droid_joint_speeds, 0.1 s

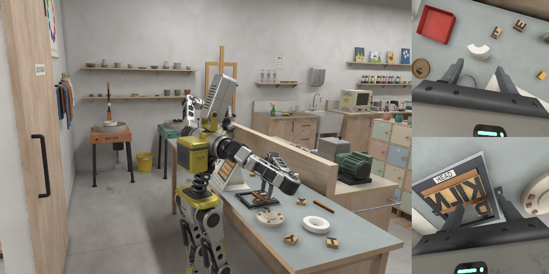R joints 45 59 -55 131 -103 101 85, 296 -219 70, -13 2 -99, -35 -94 2, 74. L joints -28 133 15 96 -78 47 23, 532 415 255, 48 19 -86, -5 -97 -25, 70. Torso joints 474. Base. Camera -835 -1272 745, 54 81 -23, 83 -55 2

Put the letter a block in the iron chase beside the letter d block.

[0.05, 0.08, 0.01, 0.06, -0.53, -0.04, 0.26, 0.32, 0.01, 0.00, -0.01, 0.01, 0.00, 0.00, 0.01, 0.36, 0.000, 0.000, 0.000, 0.00]
